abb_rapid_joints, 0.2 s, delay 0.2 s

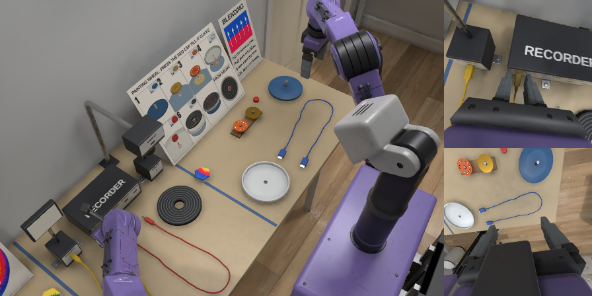R joints 148 6 -52 88 46 -82 -34, 420 -565 250, 0 0 -100, 0 -100 0, 94. L joints 104 30 51 81 58 44 55, 699 182 52, 62 -3 -79, -5 -100 0, 28. Torso joints 724. Base. Camera 61 468 1172, 36 -51 -78, -84 -55 -2
T_ROB_R: MoveAbsJ [148.1,5.9,-51.9,87.5,46.2,-81.8,-34.0], vmax, fine, tool0;
T_ROB_R: g_MoveTo 94.0;
T_ROB_L: MoveAbsJ [103.9,29.6,51.4,80.8,57.7,43.6,55.1], vmax, fine, tool0;
T_ROB_L: g_MoveTo 27.8;
Set_torso [724.3];
Set_base [0.0,0.0,0.0];

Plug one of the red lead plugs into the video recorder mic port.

T_ROB_L: MoveAbsJ [110.1,34.8,49.3,97.1,44.1,49.7,68.8], vmax, fine, tool0;
T_ROB_L: g_MoveTo 29.2;
